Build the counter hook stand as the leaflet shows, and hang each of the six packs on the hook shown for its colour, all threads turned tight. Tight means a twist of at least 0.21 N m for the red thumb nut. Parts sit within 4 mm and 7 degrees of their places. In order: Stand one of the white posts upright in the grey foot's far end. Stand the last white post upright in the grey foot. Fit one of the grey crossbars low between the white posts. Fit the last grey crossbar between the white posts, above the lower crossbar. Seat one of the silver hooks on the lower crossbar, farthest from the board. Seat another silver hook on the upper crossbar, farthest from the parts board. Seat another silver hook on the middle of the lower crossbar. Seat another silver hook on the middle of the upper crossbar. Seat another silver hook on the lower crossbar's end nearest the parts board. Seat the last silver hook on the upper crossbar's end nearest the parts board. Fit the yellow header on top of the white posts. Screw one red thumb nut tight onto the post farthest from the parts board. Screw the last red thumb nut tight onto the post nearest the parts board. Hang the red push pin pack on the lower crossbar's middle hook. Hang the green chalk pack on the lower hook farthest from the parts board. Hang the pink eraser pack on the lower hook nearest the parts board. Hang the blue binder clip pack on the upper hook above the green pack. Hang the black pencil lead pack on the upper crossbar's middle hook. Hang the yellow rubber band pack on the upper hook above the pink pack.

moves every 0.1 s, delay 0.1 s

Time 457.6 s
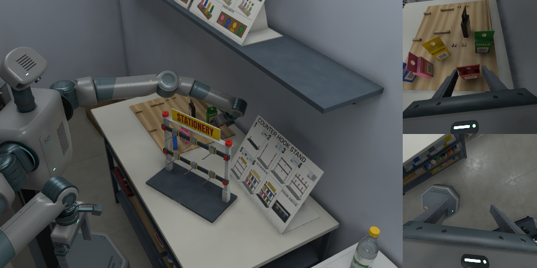C537 R410747432500600500488500401128e351703375 L515795664462577551580500560072e460715636

hold
L498500500500500500497
hold
L499499501500500500497
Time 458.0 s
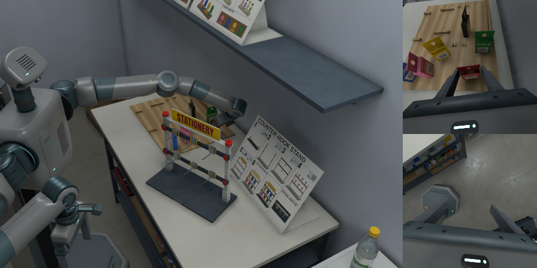C537 R410747432500600500488500401128e351703375 L515795664462577551580500560066e460715636

hold
L499499500500500500497
hold
L498499500500500500497
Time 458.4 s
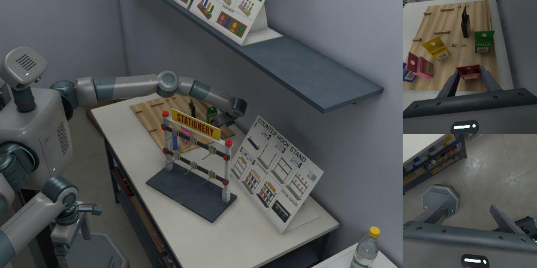C537 R410747432500600500488500401128e351703375 L515795664462577551580500560060e460715635

hold
L498499501500500500497
hold
L499498501500500500497
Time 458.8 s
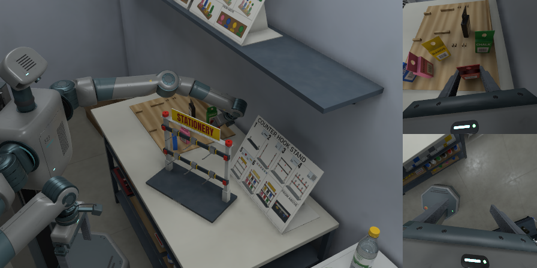C537 R410747432500600500488500401128e351703375 L515795664462577551580500560056e460715635

L499490500
L499479500
L498462498499501499500
L496448496499503499500
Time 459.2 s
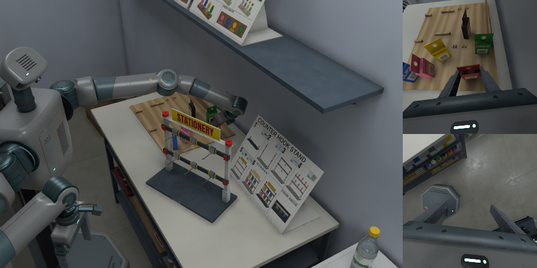C537 R410747432500600500488500401128e351703375 L515791664462577552580500559055e460713636

L494438491498505498500
L492434486497508497500
L490433481497510496500
L488434478497511496500
